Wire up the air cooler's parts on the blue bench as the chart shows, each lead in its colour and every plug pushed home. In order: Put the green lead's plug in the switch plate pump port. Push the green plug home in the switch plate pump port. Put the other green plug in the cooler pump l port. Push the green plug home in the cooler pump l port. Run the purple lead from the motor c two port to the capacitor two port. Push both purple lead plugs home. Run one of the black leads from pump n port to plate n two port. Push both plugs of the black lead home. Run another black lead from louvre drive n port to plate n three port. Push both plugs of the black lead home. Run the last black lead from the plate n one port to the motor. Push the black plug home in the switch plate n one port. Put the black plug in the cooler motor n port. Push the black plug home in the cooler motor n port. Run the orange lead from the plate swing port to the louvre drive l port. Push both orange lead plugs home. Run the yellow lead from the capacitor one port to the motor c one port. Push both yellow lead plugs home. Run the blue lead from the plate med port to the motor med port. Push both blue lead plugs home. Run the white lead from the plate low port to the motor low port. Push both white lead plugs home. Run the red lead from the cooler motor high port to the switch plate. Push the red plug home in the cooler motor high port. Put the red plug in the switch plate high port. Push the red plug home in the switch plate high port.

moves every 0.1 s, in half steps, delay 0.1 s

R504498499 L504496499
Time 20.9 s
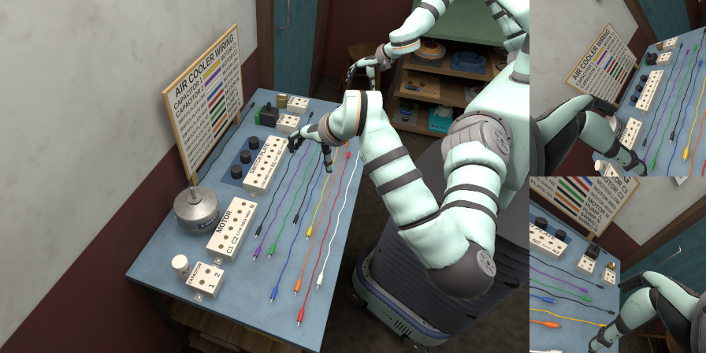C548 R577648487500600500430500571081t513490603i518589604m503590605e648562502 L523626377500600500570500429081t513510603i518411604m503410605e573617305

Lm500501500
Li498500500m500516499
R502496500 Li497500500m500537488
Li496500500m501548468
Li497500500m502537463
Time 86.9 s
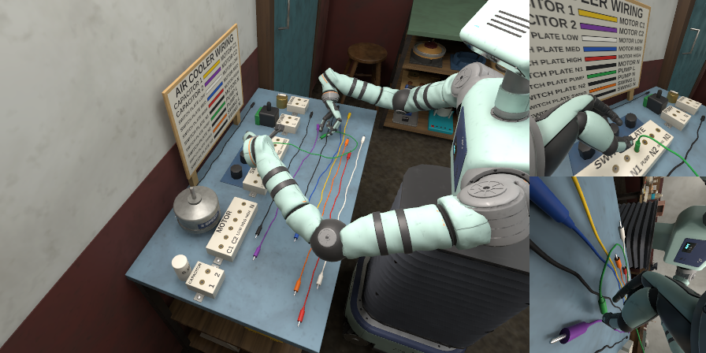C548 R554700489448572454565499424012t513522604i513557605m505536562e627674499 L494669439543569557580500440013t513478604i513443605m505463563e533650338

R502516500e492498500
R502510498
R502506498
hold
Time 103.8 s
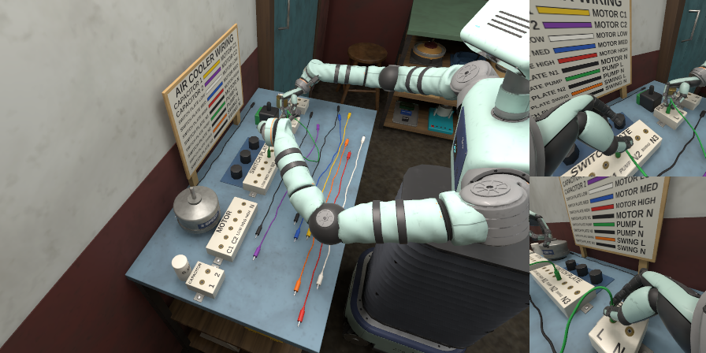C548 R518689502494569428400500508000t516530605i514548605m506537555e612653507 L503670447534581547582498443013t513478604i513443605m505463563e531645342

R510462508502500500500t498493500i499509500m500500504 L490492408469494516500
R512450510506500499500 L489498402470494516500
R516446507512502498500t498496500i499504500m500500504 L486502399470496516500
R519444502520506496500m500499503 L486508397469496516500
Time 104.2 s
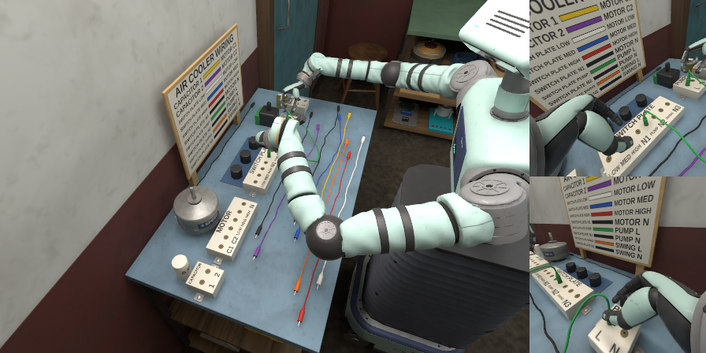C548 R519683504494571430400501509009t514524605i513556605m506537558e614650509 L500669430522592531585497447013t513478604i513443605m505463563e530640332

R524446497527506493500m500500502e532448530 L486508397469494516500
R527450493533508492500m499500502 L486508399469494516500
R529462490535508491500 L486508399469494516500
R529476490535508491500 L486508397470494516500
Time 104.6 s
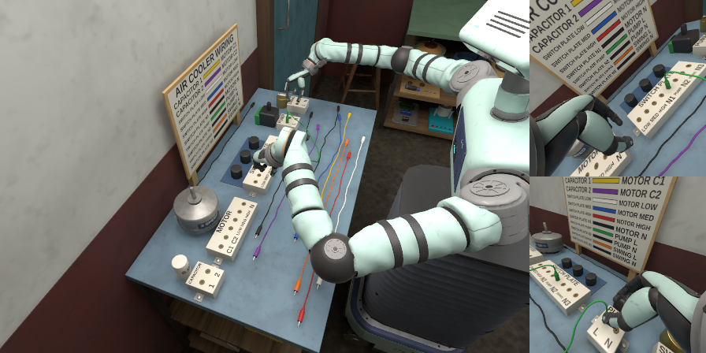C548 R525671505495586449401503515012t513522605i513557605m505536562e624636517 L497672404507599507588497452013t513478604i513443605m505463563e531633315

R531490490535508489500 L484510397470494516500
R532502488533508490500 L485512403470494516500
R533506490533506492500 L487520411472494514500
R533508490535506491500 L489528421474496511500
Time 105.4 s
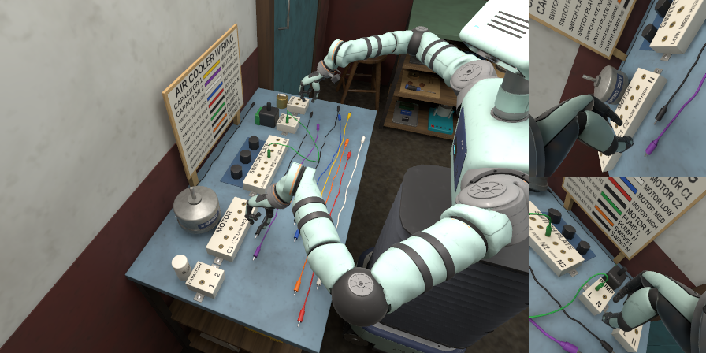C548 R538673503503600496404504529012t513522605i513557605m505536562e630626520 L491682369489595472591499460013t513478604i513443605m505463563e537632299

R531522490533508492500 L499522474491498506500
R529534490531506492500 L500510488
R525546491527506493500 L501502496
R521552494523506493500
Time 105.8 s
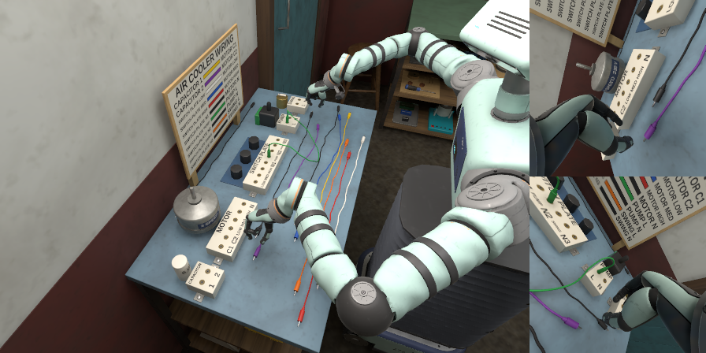C548 R544678501510597521406502535012t513522605i513557605m505536562e628627519 L490688362486593466592500461013t513478604i513443605m505463563e539634297

R515544495517504495500
R511528496511502496500
R507512497
R504502497502500500500
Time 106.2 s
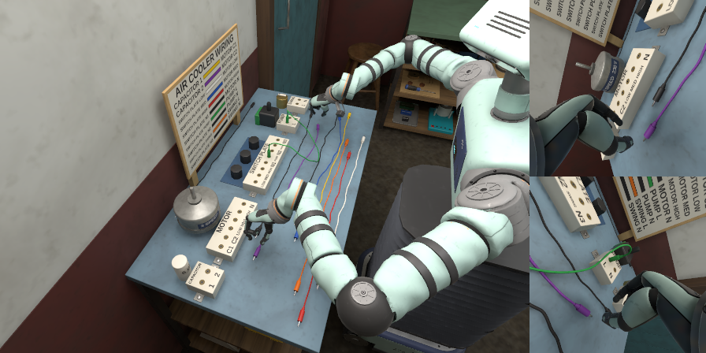C548 R548688501514593534408500538012t513522605i513557605m505536562e625633518 L490688362486593466592500461013t513478604i513443605m505463563e539634297

hold
hold
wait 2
R502498502 L502498500
L502498502
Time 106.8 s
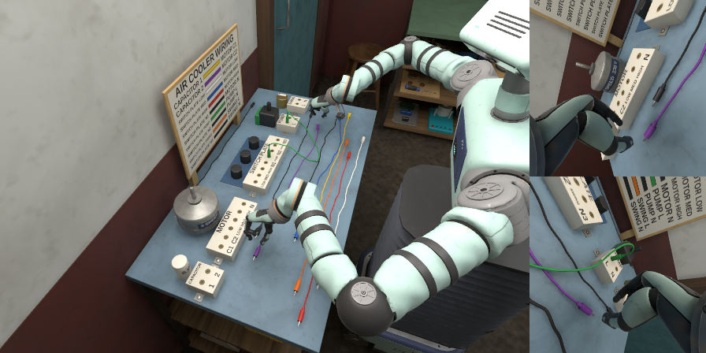C548 R548688501514593534408500538012t513522605i513557605m505536562e625634518 L490688362486593466592500461013t513478604i513443605m505463563e539634297

R500498502
L502498500
hold
hold
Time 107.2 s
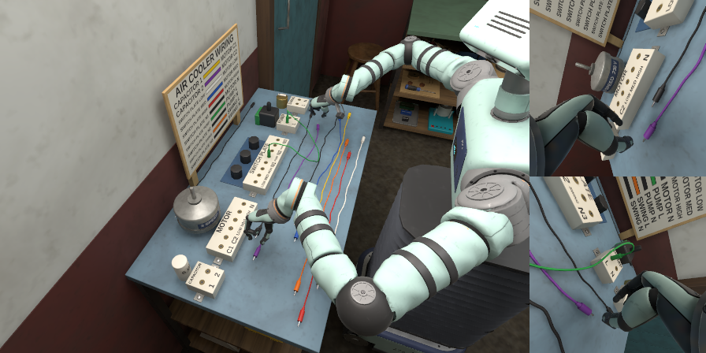C548 R548689501514593534408500538012t513522605i513557605m505536562e625634518 L490689363486593466592500461013t513478604i513443605m505463563e539634297

Le501512504
Le507538503
Le513562504
L502498500e518574507
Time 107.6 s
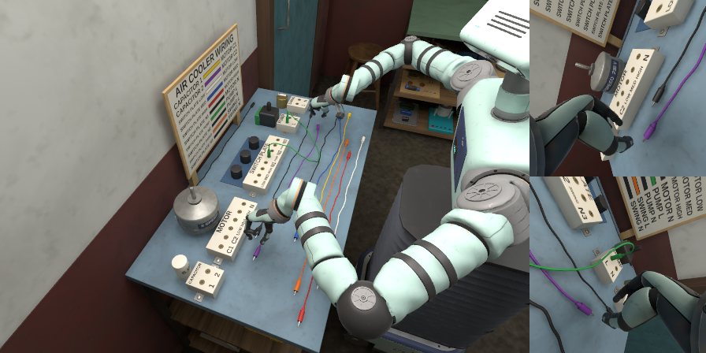C548 R548689501514593534408500538012t513522605i513557605m505536562e625634518 L490689363486593466592500461013t513478604i513443605m505463563e541641297

L502498500498500502500e521576512
L502498500e524578518
Le525572522
Le516546517
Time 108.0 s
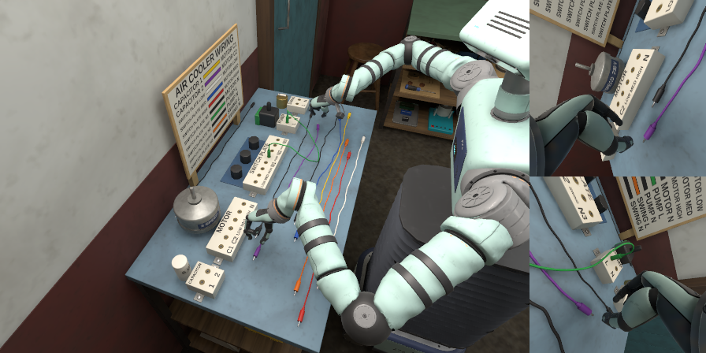C548 R548689501514593534408500538012t513522605i513557605m505536562e625634518 L490689363486593466592500461013t513478604i513443605m505463563e546657300

hold
hold
L502496498500500500500
hold
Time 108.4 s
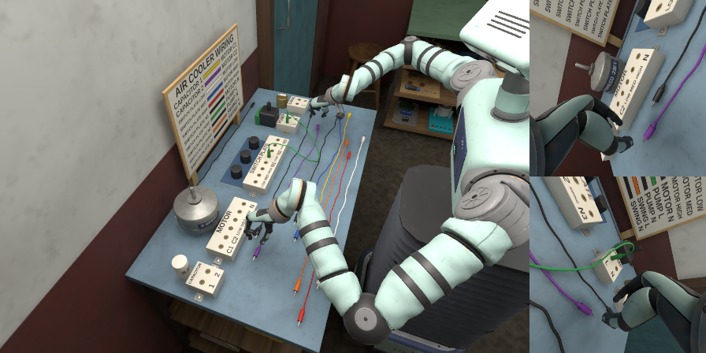C548 R548689501514593534408500538012t513522605i513557605m505536562e625634518 L490689363485593466592500461013t513478604i513443605m505463563e547659301

R504498497502500500500 L502500500498500500500
R503502495508496498500 L504504501493500503500
R503510493513490495500 L505508503487500507500
R504518491521486494500 L505516503480500510500
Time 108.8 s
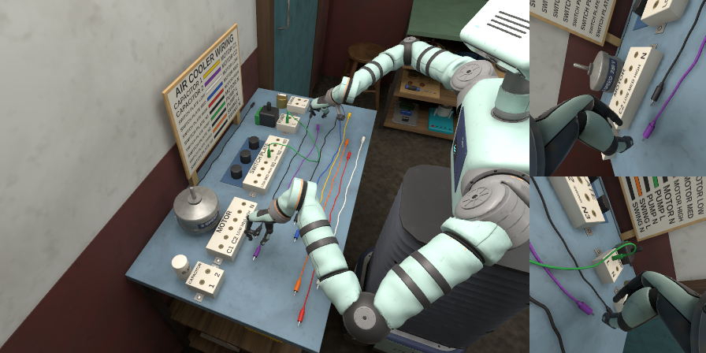C548 R548689501514591538407500536012t513522605i513557605m505536562e625634518 L490690363484591462592500461013t513478604i513443605m505463563e546660301

R506522491527482493500 L505524503474500511500
R506528491531480492500 L505528503472498512500
R505532493529480492500 L507532505474500513500
R503536495527482493500 L505536503476500513500
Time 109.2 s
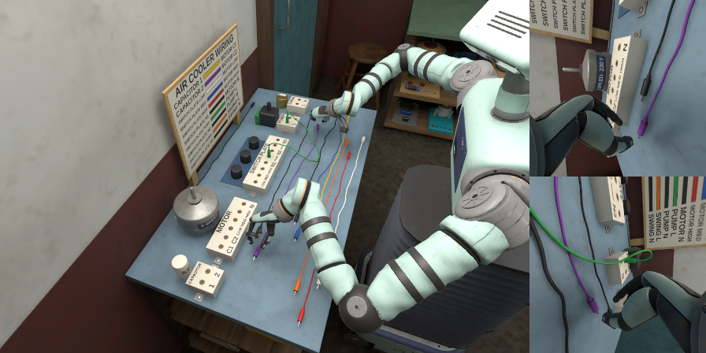C548 R549695500513580558403499523012t513522605i513557605m505536562e622639516 L491695363477580445592500461013t513478604i513443605m505463563e546663307

R503536495521484494500 L504534501480500510500
R501528496513490495500 L504528501487500505500
R502520498506496499500 L502522500494500501500
R504514499 L502514500
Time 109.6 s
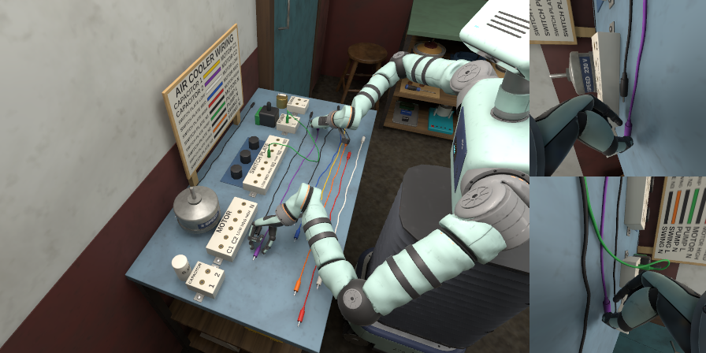C548 R549702500510571570401501513012t513522605i513557605m505536562e620645514 L491703363473571435592500461013t513478604i513443605m505463563e547667311

R504506499 L502506498
R502502500
R500500500 Lt500498500i500501500
L500500500500500500500t501494499i501505499m500500498
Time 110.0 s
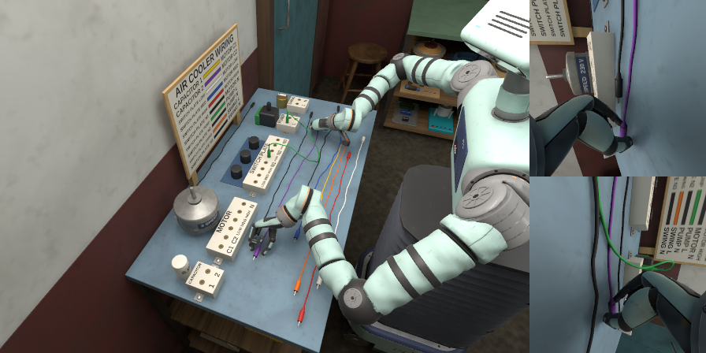C548 R549704500509571570401500513011t512523604i512557605m505536562e620646513 L491704363473571435592500461012t512478604i513443605m505463563e547668312

Lt501490498i501509498m500500497
Rt501504500i500497500 L502500498t502488497i502512497
R502500500t501505500 Lm500500497
Ri500496500 L502500500t501493498i501508498m500500497
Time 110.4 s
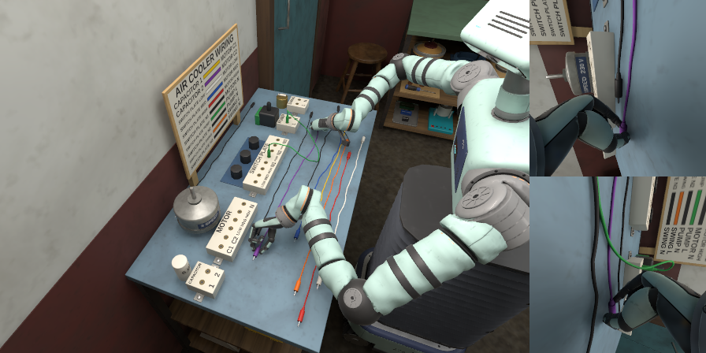C548 R549704500509571570401500513011t512523604i512556605m505536562e620646513 L491704363473571435592500461001t513470603i513449604m505463560e547668312

Rt501505500 Li501508498
Rt501505500i501495500 Li501508498m500500497
Ri501494500 Lt501493498i501509498
Rt501505500 Lm500500497
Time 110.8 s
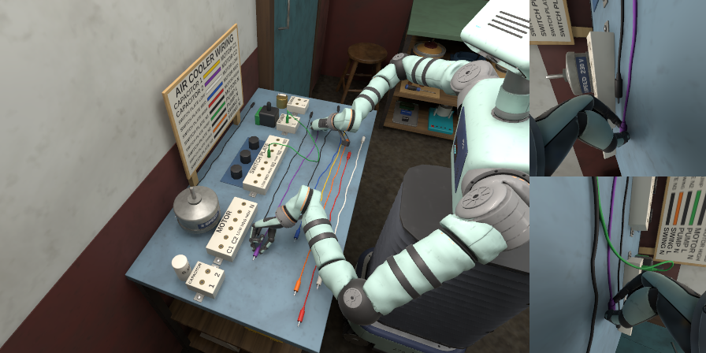C548 R549704499509571570401500513005t512528605i512555606m505536562e620647513 L491704363473571435592500461001t513470603i513449604m505463556e547668312

R502502502t501505500i501493500 Lt501492498
Ri501491499 Lt501491498i502510497m500500498
Rt500505500i501491499 Lm500499498
Rt501504499i502492498 L502502498t501491497i502511496
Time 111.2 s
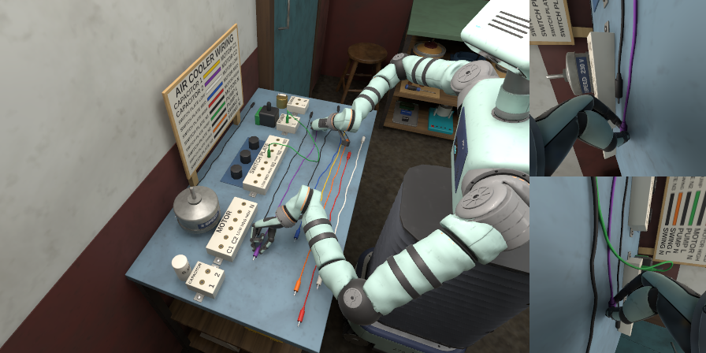C548 R549704499508571570401499513001t512532605i512554607m505536562e620647513 L491704363472571435592500461000t513469603i513450605m506463554e547668312

Rt501509497i502487496m500500498
Rt502513494i503483493m501500497
Ri503482494
Rt501513495i503481494m500500497
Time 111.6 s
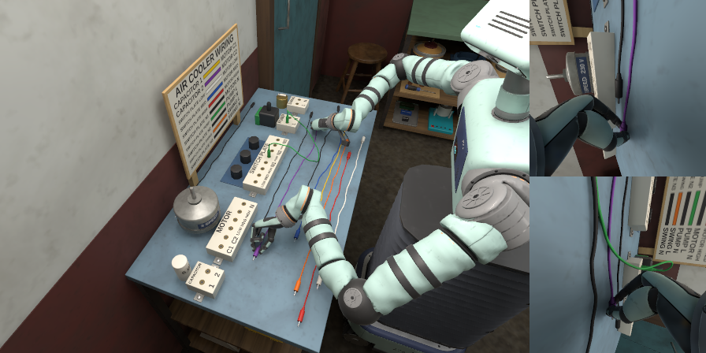C548 R549704500508571570401499513000t512533604i513553606m505536560e620647513 L491704363472571435592500461001t512469603i513450605m506462553e547668312

Rm500500497
R504504501
Rm500500497
L502504498
hold
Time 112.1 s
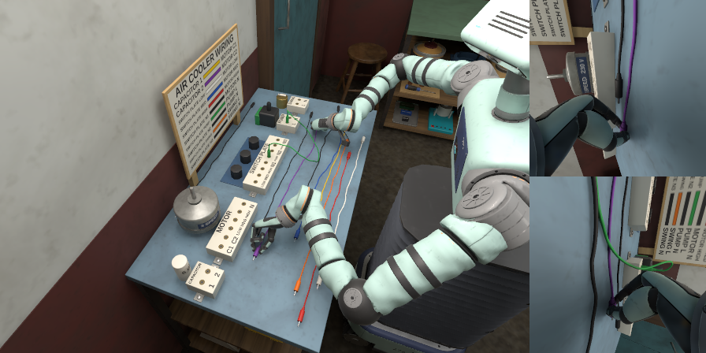C548 R549704499508571570401499512000t512533604i513552607m505537555e620647513 L491704363472571435592500461001t512469603i513450605m506462553e547668312

Rm500500498
hold
L502502498
R504502501m500501498
R504498499 L504496499
R506488497 L508486498
R515476493498500498500 L518474497502500498500i502509497e500494492
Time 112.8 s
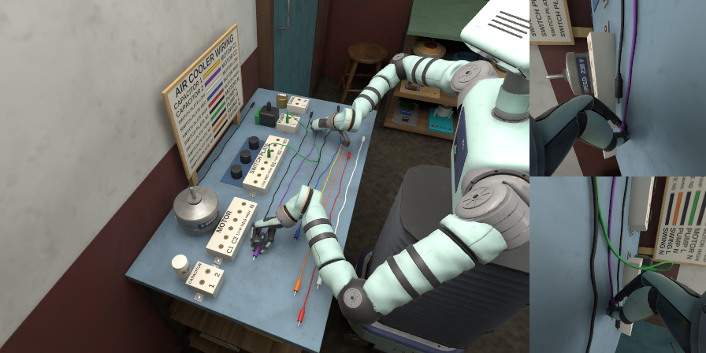C548 R549704499509571570401500513000t512533604i513552607m505537553e620647513 L491704363473571435592500461001t512469603i513450604m506462553e547668312

R530466484492500502500t502510497i503486495 L535468489507502497500t501496499i500505499
R544466477486500501500t502507498i502490497e525472515 L556468483513502493500t501497499m500500501
R559472470477502498500t502508497i502489496m500500501e534468518 L575472475518500486500t501495499i500506498
R565478469473502495500t501511496i501489496e540466519 L580478472519500480500t501494498i501508497
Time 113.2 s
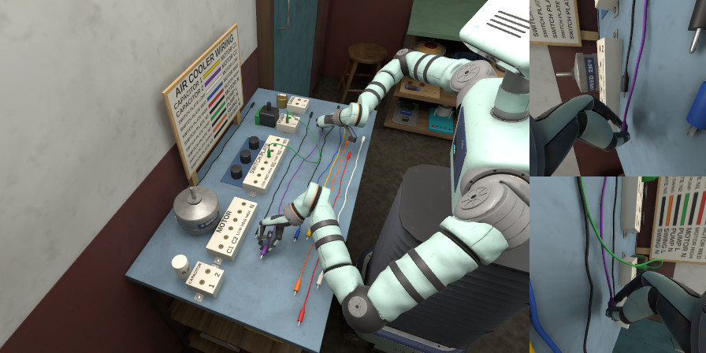C548 R555698496508575566401500512000t512531605i514551606m505538553e624642516 L498699362474575439592499460002t513470604i513449605m506462553e550668307

R560482472470502492500t501513496i501487496e538464515 L573482476518500476500t501492498i501509497
R550486476469504486500t501515495i502487495e531460512 L563484478515500473500t501490497m500500499
R544486477466504482500t502516495i503485495m500500499 L557488481512500469500t501489496i502510496
R542486477466504480500i503484494 L553488481512498469500
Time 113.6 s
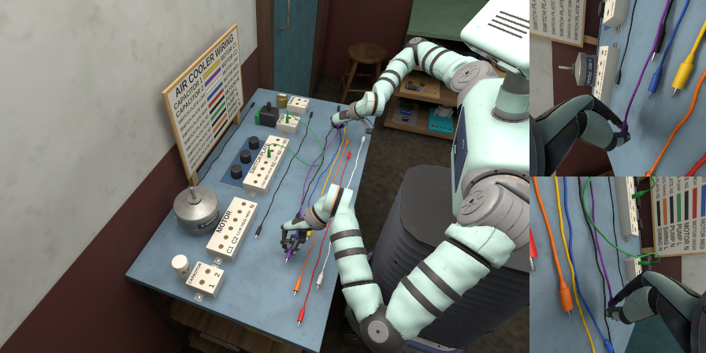C548 R568695490514587548401509513000t513532605i513551606m506538553e633634520 L515695357487586451590490458001t513470604i513450605m506462553e557670298

R540486476466504480500 L552488484514498469500i502511496
R529482472467504486500 L542482488517498472500
R508476460468504494500 L527474493522500479500
R484468448470504504500 L512468500528500486500
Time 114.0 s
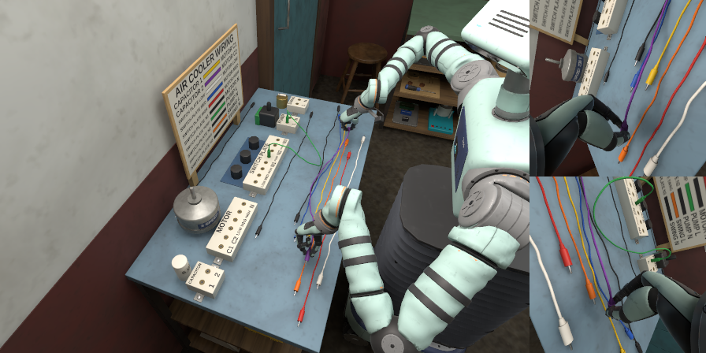C548 R576692483527594522404526510000t513532605i514551606m506538553e639625521 L527692354508593463586475456000t513469603i514450605m506462552e561668291

R461458436472504514500 L496460509532500496500e517512493
R449454428473504518500 L484454513535502501500t501491497i501509497e521524502
R445454427474506521500 L480454514537502503500i502510497
R443454426474506523500 L478454514538500505500t501490497i502511497
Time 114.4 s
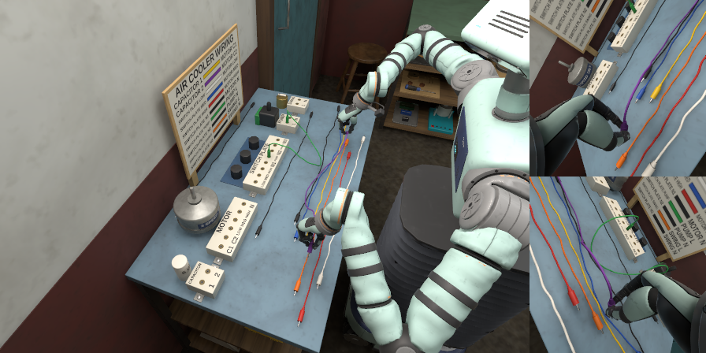C548 R569685470520598504402520508000t512532605i514551606m506538553e633626520 L526684357510598484585483450000t513469603i513450605m506462552e564670290

R445454425474504523500 L481454516538500505500i502511496
R443454426474502523500 L481456518537502503500
R441458426474500525500 L479460520535506503500e508532529
R441462426475498529500 L478462523535508503500e505532536
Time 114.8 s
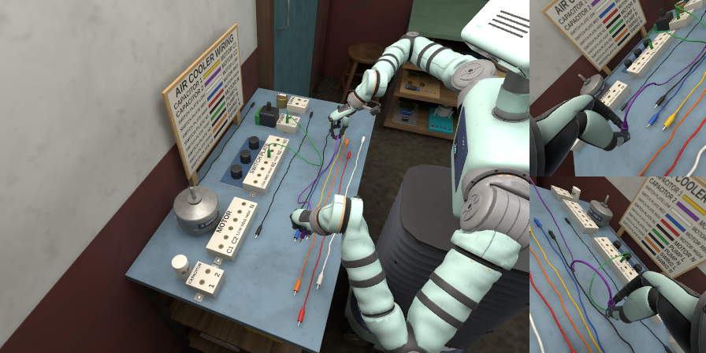C548 R554674450501598481400503509000t512532605i514551606m506538553e619633516 L520674362507598516585502447001t513470604i514451605m506462552e568677293

R441464426477496531500 L479462527535508501500e501526538
R441464426477496529500 L479464527533508502500
R444466429477496529500 L481466526531508502500
R451472438481496526500 L484470521529508501500
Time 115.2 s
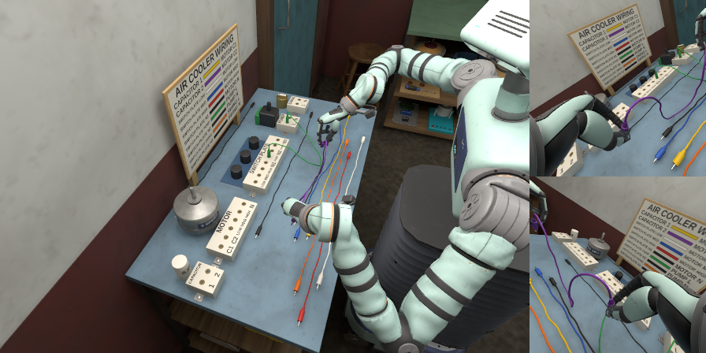C548 R541667435485593466401487508000t512532605i514551606m506538553e611640511 L515667367508593537581516444001t513470604i514451605m506462552e568680299

R465478456487496519500 L489478516520506500500t501490497i501509497
R479486474492498514500 L494486511513502502500t500494498i500505498
R492492489495500507500t503514495i501486495 L499492504506500501500t501496499i500503499m500500501
Rt503510497i501490497 Lm500500502
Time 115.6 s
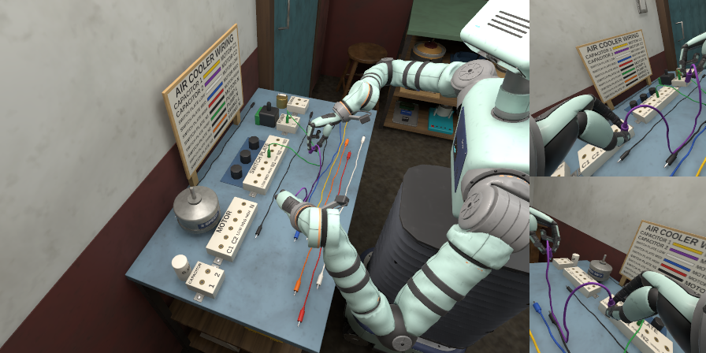C548 R532662424473586456404473507000t512532605i514551606m506538553e604647505 L512662372509585551579525444001t513470604i513450605m506462552e567683304

Rt503508497i501492498m500500501
hold
Rt501509497m500500502
B501504500
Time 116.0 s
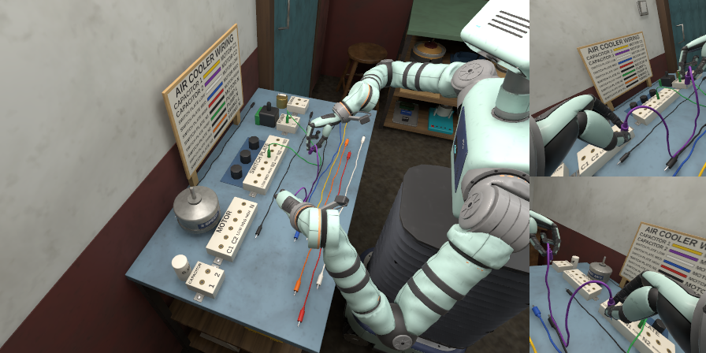C548 R532662424473585455404473508000t514532605i513551606m506538553e604648505 L512662372509585552579525444002t513470604i513450605m506462554e567683304

B502514500
B503528499
B505540499
L497500486 B507550498
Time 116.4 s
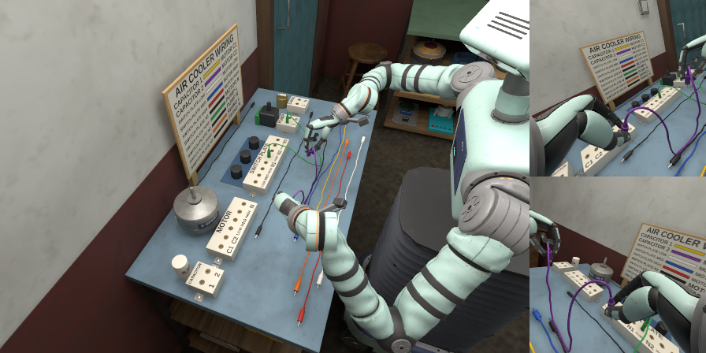C548 R529662418472585455404473508000t514532605i513552607m506538554e599648494 L509662365509585551579525444002t513470604i513450605m506462554e562683294

B507556498
B507559498
B508558498
B507553498
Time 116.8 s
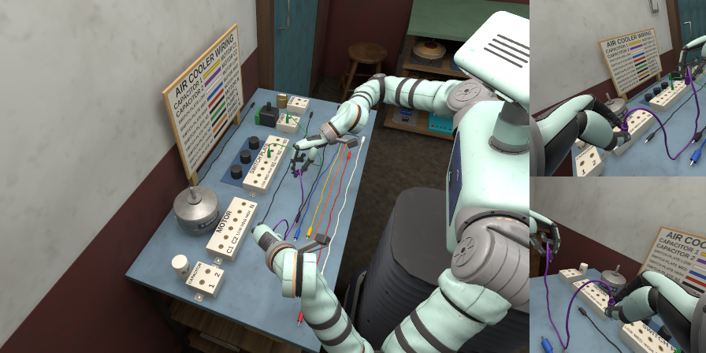C548 R517662395472585456404473508000t514532605i513552607m506538554e588648472 L496662343510585552578525443002t513470604i513450605m506462554e549683272

B506545498
Rt499508497 B505534499
B503522500
Lt500495499m500501501
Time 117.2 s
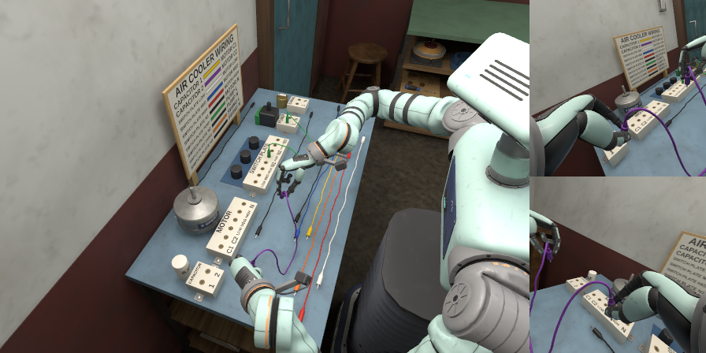C548 R508662380472585456404473509000t514532605i513552607m506538554e582647461 L488662328510585552578525443002t513470604i513450605m506462554e542683261

hold
hold
hold
hold
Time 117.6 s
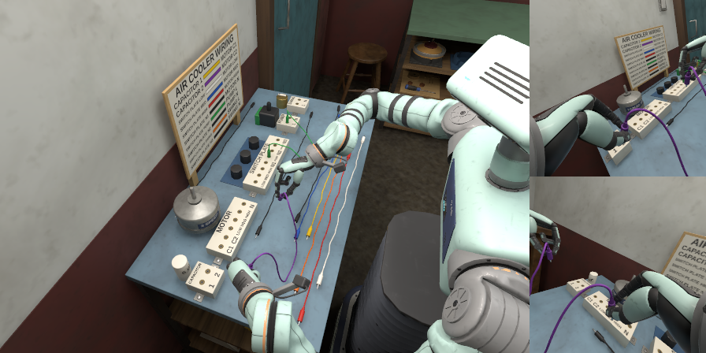C548 R508662380472585456404473509000t513532605i513552607m506538554e581648459 L488662327510585551578525443001t513470604i513450605m506463555e541683259

hold
hold
hold
hold
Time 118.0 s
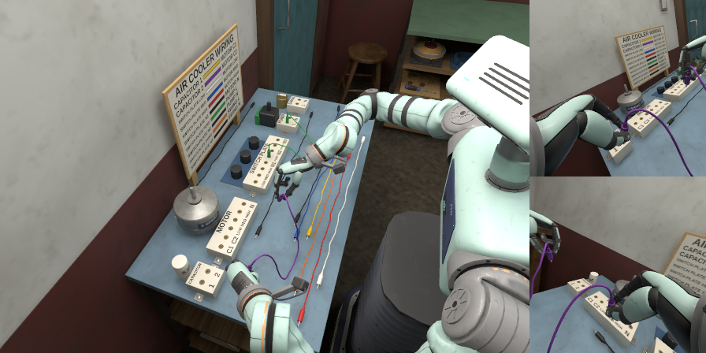C548 R508662379472585456404473509000t513532605i513552607m506538554e581648459 L487662326510585552578525443001t513470604i513450605m506463555e541683259

hold
hold
R490500492496498503500 L494500503504502501500
R474504483493496505500 L485504509508504500500
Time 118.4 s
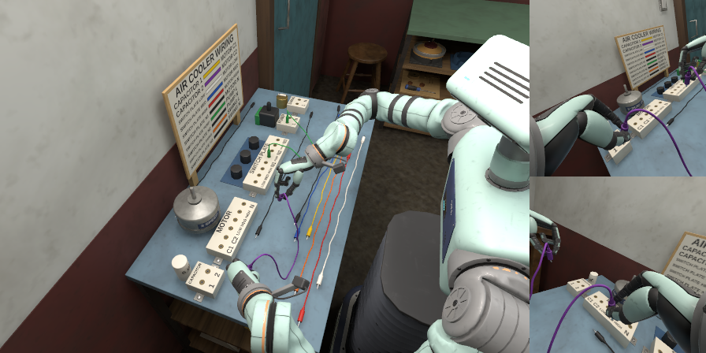C548 R508662379472585455404473509000t512532605i513552607m506538554e581648458 L487662327510585552578526443001t513470604i513450605m506463555e542683259

R452510473490494510500 L473508518515506501500
R436512464484492513500t502509498i501490497 L462512524520508500500
R425514462482492514500t502510497i501489496 L454516527522508498500t500495498i501505499e492514554
R420514467482492510500t502512496i502487496m500500499 L449514530520508496500t500494497i501507498m500499499e480504557
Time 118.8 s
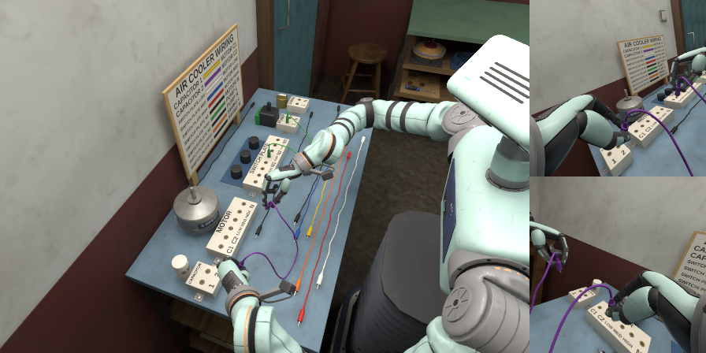C548 R496665372469578446406467506000t513532605i513551606m506538554e575655450 L480665331513578561575532442001t513470604i513450605m506463555e541686268

R418512485484494501500t502513495i502487495 L439512534511506492500t500492497i501508498e461486550
R417512504486498491500t502515494i502486495 L432510536501502485500t500491497i501509497m500499498e445470543
R423516515488500482500t502516494i503484494m500500499 L434516535494500479500t501490497i502510497e444462537
R436526518489500476500t502515495i503484495 L443526529489498476500t502489496i502511496
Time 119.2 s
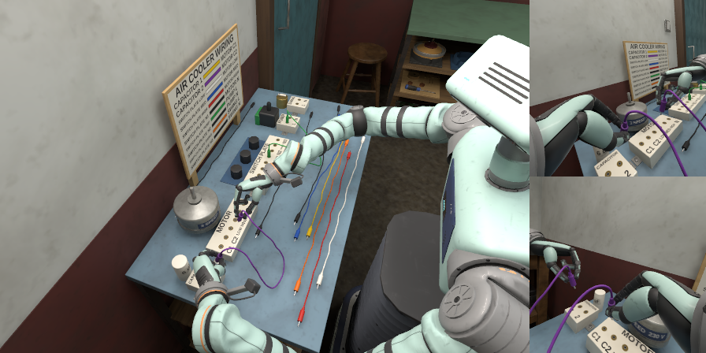C548 R477669369474573436404471506000t513532605i513551606m506538554e565650443 L466668339523572566575529441001t512469604i513450605m506462554e530681277

R456536517489502474500 L459538520489498476500
R474546513489502474500 L476548511489498474500i502512496
R487544509491502477500 L487546507490498478500
R495538505493502483500 L493540503491498483500
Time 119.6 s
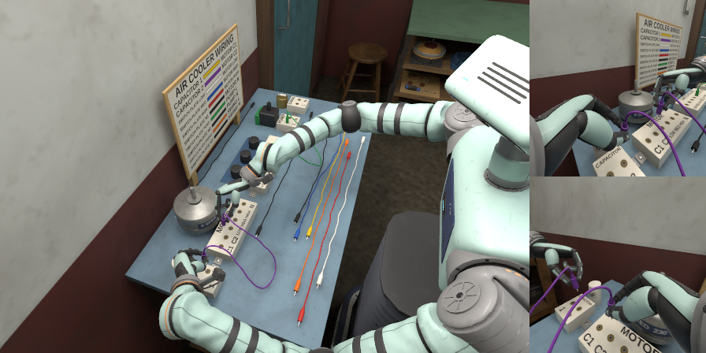C548 R469677371487571431401489508000t513532605i514551607m506538553e561645439 L458677342536570561579511440000t512469603i514450605m506462553e525676280

R498526502496500489500t502513495i501486495 L498526500494498489500
R500514502499500494500t501509497i500490497 L502514500495498493500
R502504502t501508497i500491497 L502504500t502491497i501509496
Rm500500501 Lt502495499i500505498
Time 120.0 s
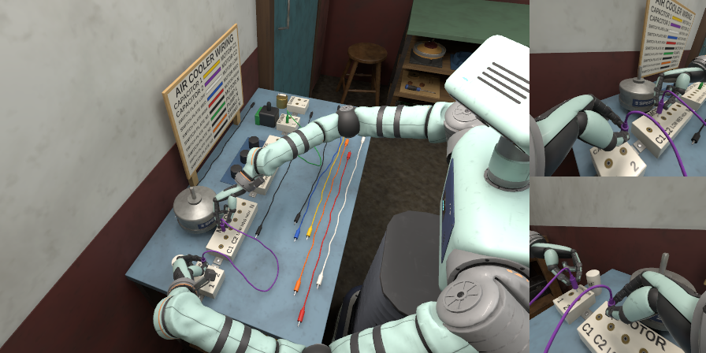C548 R467684372494570428400500508000t513532605i513551606m506538553e559647436 L457684343543569558580500440000t512469604i514450605m506462553e523674282

R504496499500500500500 Lt502496499i500504499m500500501
R504496499m500500502 Lt501496499
hold
Lm500500501
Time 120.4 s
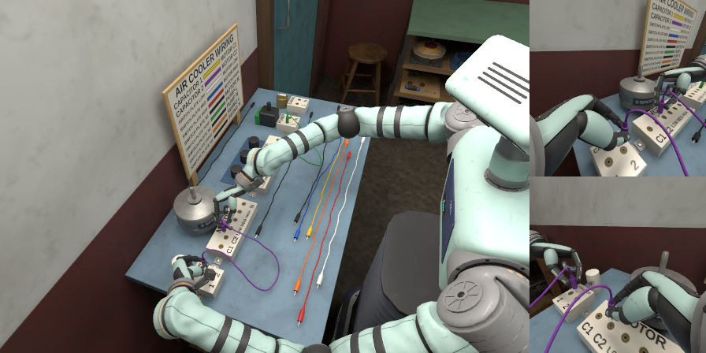C548 R468684372494570428400500508000t513531605i513551606m506538554e559647436 L457684343543570558580500440002t513470604i514450605m506462554e523674282

hold
L504496501
R506494501 L505496503
hold
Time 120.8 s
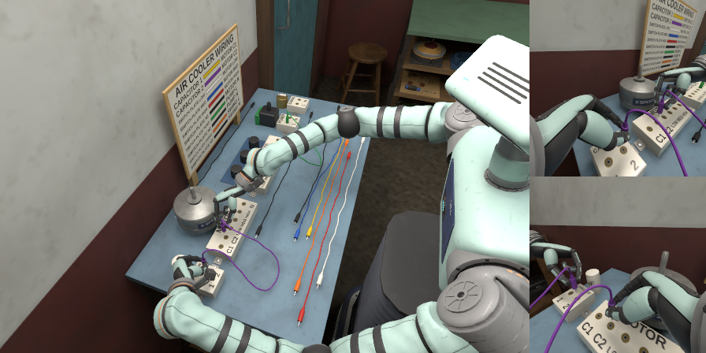C548 R468684372494570428400500508000t513531605i513551606m506538555e559647436 L457684343543570558580500440002t513470604i514450605m506462554e523674282

hold
L502496500
hold
R504500499 L504500499502500500500
R506506497503500504500 L504508499
R507510495503500506500 L504512499502500500500
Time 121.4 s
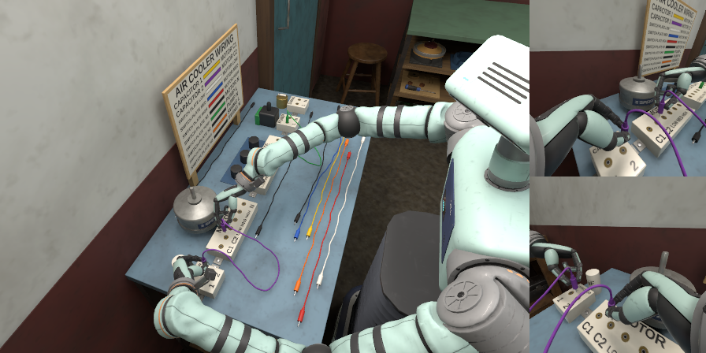C548 R468684372494570428400500508000t513531605i513551606m506538555e559647436 L457684343543569558580500440002t513470604i514450605m506462554e523675282

R507510495503500506500 L504512499504500499500
R506510497 L504512499
R504508499500500502500 L504508499
R504508501 L504506499
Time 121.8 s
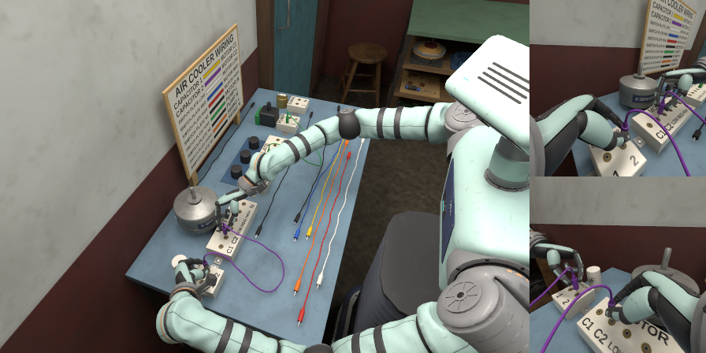C548 R468687371491571430400496508000t513531605i513551606m506538555e560650436 L457688343543568559580501440002t513470604i514450605m506462554e525676282

R504506501 L502504502
R504502499 L502502502
hold
hold
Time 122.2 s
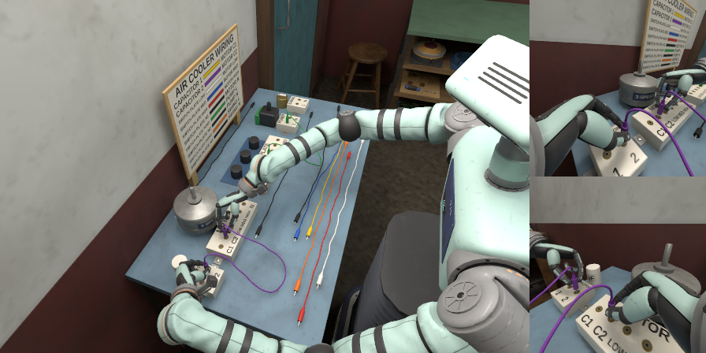C548 R469689371491571430400496508000t513531605i513551606m506538555e560650435 L457689343543568559580501440002t513470604i514450605m506462554e525676282

Rt501511497i501490497 L502500500
R502500500t501513496i502488496m500500499
Rt501514496i502487496 L502500500t500494499i500506498
R504502499t501515495i502486495m500500498 Lt501493498i501507497
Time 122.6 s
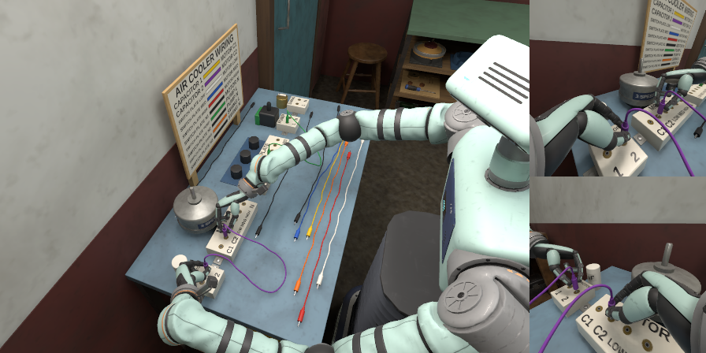C548 R468689371491571430400496508000t513532605i513551606m506538555e560650435 L457690342543568559580501440002t513470604i514450605m506462554e525676282

Rt502515494i503484494 L502502502t501492498i501509497m500500499
R502502500t501515494 Lt501491497i502510497
R502502500 Lt500489496
Lt500488496i502511496
